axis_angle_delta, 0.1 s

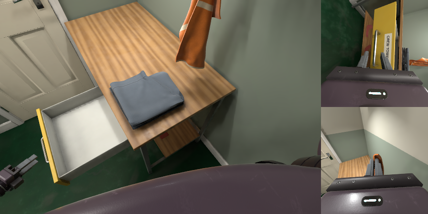R 672 -318 1403, 97 -6 -22, -6 -100 0, 3. L 439 492 745, 73 -54 -41, 15 -46 87, 36. Base. Head -14 57. Camera 122 -16 1475, 52 -14 -84, -25 -97 0

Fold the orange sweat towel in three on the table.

right position: 0.0 0.0 0.0; rotation: 0.78 -0.03 0.63 0.1; gripper: 0.3
left position: -0.7 0.0 1.1; rotation: 0.60 -0.52 -0.61 4.1; gripper: 4.2
base: 0.0 0.0 0.0
head: 0.0 -0.1
